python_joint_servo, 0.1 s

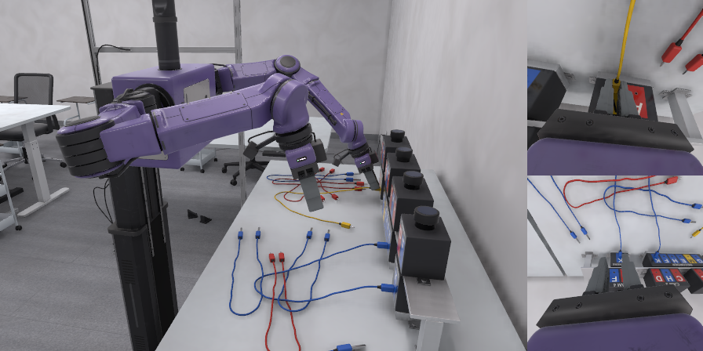R joints 98 81 93 110 -58 -101 47, 505 -376 1114, 28 7 -96, -24 97 0, 26. L joints 102 31 46 78 -84 -44 67, 663 228 908, 44 0 -90, 0 100 0, 13. Torso joints 824. Base. Camera 563 -1084 1446, -20 91 -37, 98 21 -1
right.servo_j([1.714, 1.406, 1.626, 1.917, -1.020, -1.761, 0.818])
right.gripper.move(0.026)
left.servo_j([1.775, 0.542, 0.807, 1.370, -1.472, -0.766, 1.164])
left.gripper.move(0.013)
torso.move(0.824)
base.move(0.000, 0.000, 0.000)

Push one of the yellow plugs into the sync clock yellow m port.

left.servo_j([1.775, 0.541, 0.807, 1.369, -1.471, -0.766, 1.164])
left.gripper.move(0.026)
